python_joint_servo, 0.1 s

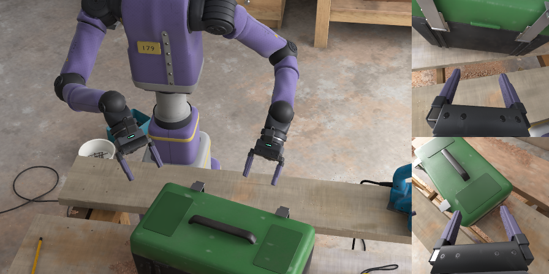R joints 55 17 -52 94 -140 63 14, 466 51 265, 57 53 -62, 69 -73 0, 68. L joints -27 43 19 109 -113 36 -26, 331 315 142, 77 -21 -60, -26 -97 1, 68. Torso joints 419. Camera 1581 453 1422, -72 -16 -67, -18 98 -4
right.servo_j([0.959, 0.290, -0.904, 1.644, -2.446, 1.092, 0.245])
right.gripper.move(0.068)
left.servo_j([-0.468, 0.752, 0.329, 1.906, -1.973, 0.630, -0.447])
left.gripper.move(0.068)
torso.move(0.419)

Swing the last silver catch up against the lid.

right.servo_j([0.957, 0.314, -0.895, 1.679, -2.432, 1.110, 0.248])
left.servo_j([-0.493, 0.770, 0.353, 1.855, -1.878, 0.598, -0.537])
